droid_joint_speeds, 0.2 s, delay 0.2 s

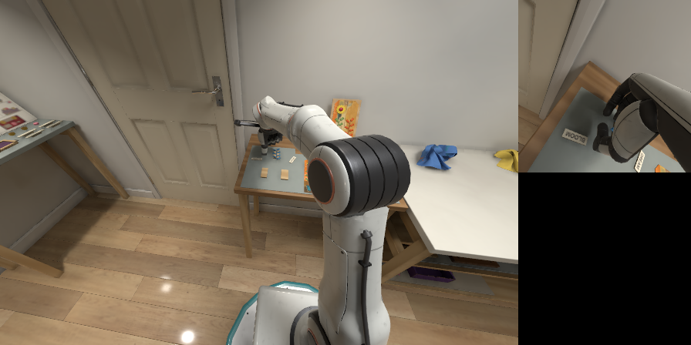R joints -21 21 87 -36 47 26, 722 218 25, 0 -1 -100, 100 -5 0, 6, tips 25 47 155, 25 87 157, 9 61 105, -14 57 94, -30 56 84. Torso joints 247. Base. Camera 24 167 536, 72 9 -69, 12 -99 0

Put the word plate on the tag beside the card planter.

[-0.01, -0.05, 0.08, 0.07, -0.07, -0.12, 0.96, 0.000, 0.000, 0.000, 0.000, 0.000, 0.000, 0.000, 0.000, 0.000, 0.000, 0.000, 0.000, 0.000, 0.000, 0.000, 0.000, 0.000, 0.000, 0.00]
